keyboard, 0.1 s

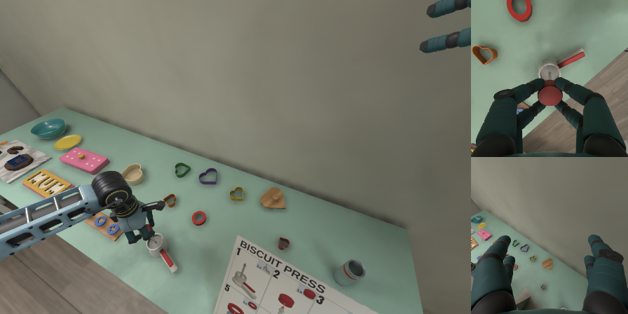R 298 48 269, -24 50 83, 97 9 22, 112, tips 19 -66 131, 19 66 131, -19 66 131, -19 -66 131. L -287 575 245, 0 100 0, 26 0 -97, 13, tips 21 14 129, 19 -15 130, -19 -13 129, -19 15 131. Base. Head 0 45. Camera 732, 0 71 71, 100 0 0

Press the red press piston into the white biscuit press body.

L> z6 thumb 0 3 0 index 0 -2 0 middle 0 -2 0 ring 0 3 0
